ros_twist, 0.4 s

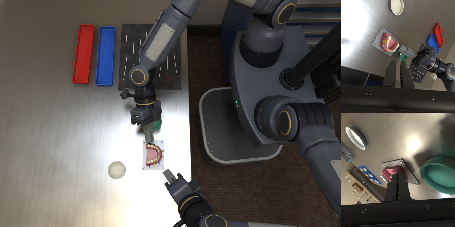R 514 176 37, 2 77 -64, -55 -53 -65, 1. L 462 310 159, 34 -61 -71, 35 -62 70, 8. Camera 461 345 860, -3 -29 -96, -99 10 0

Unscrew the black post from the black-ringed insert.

right_twist: {linear: {x: 0.000, y: -0.001, z: 0.000}, angular: {x: -0.03, y: -1.49, z: 1.26}}
right_gripper: {position: 0.000}
left_twist: {linear: {x: 0.000, y: 0.000, z: 0.000}, angular: {x: 0.00, y: 0.00, z: 0.00}}
left_gripper: {position: 0.009}
